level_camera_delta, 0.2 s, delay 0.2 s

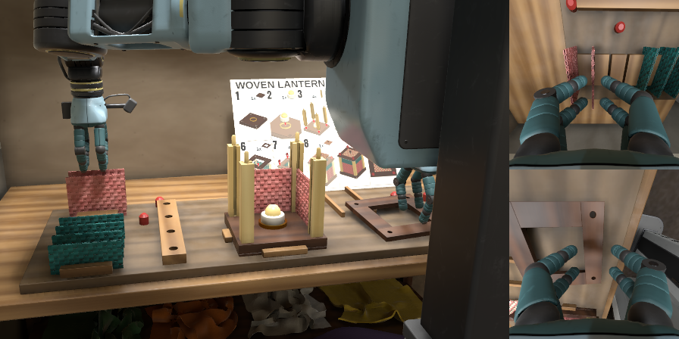R 317 345 908, -1 100 2, 33 2 -94, 46, tips 19 -31 131, 19 31 131, -19 31 131, -19 -31 131. L -320 278 985, 0 100 0, 21 0 -98, 18, tips 18 17 131, 19 -17 131, -19 -17 131, -19 17 131. Base. Camera 414, 0 28 96, 100 0 0

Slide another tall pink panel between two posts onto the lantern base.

R500500500t500499500i500500500m500500500r500500500 L500528502500500501486t500492498i500513496m500513496r500488496
